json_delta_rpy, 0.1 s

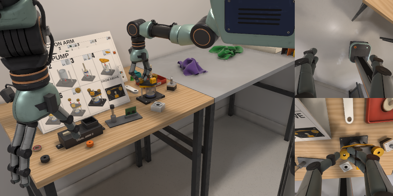R 571 -367 114, 0 0 -100, -45 -89 0, 16, tips 0 -18 145, 12 16 146, -12 16 147. L 376 356 265, 0 0 -100, 0 -100 0, 126, tips 0 75 145, 12 -74 147, -12 -74 147. Base. Camera 4 639 586, 42 -79 -45, -89 -45 -5

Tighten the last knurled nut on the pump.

{"right": {"position": {"x": -0.1, "y": -0.5, "z": -0.5}, "rotation": {"roll": 0.1, "pitch": -0.1, "yaw": -11.1}, "grip": 0.01}}
